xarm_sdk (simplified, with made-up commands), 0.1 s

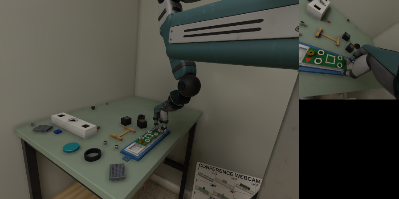R 350 5 849, 1 0 -100, 100 -3 1, 11, tips 15 29 124, 16 65 125, 6 44 74. Base. Camera -108 387 1133, 79 -55 -26, -55 -83 8
arm.set_servo_cartesian([350.0, 5.2, 848.6, 179.5, 0.1, 88.2])
arm.set_gripper_position(94)
arm.move_thumb(14.9, 28.6, 124.5)
arm.move_index(15.6, 64.5, 125.2)
arm.move_middle(6.1, 43.9, 74.2)
base.move(0.0, 0.0, 0.0)

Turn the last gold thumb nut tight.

arm.set_servo_cartesian([346.7, 5.2, 837.5, 179.8, 0.3, 88.3])
arm.set_gripper_position(99)
arm.move_thumb(14.6, 28.7, 124.4)
arm.move_index(15.4, 64.9, 125.6)
arm.move_middle(6.0, 43.8, 74.2)
